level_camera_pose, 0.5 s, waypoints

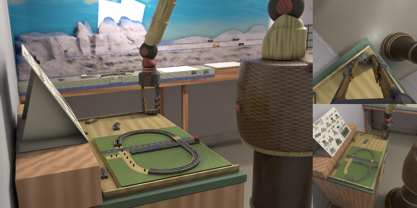R -38 437 1566, 0 100 0, 97 0 -25, 44. Base. Camera 468, -1 25 97, 100 3 0
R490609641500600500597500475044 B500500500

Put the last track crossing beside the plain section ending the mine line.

R488599628500600500590500457034
